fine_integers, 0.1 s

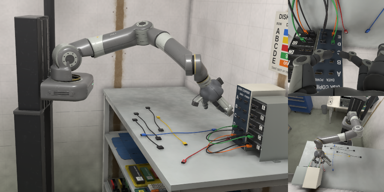R 790 -141 152, 60 22 -77, -34 94 0, 18, tips 0 -22 158, 30 124 157, 0 19 160, -30 125 157. Base. Camera 432 -1663 613, 0 97 -26, 100 2 5
78951,-14117,15175,-4224,24155,1509,1783,0,-2186,15764,3034,12426,15701,0,1927,16010,-3034,12469,15679,0,0,0

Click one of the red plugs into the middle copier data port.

76857,-13102,15693,-6064,25021,1851,1789,0,-2216,15778,3034,12447,15682,0,1928,16008,-3034,12501,15650,24,0,7
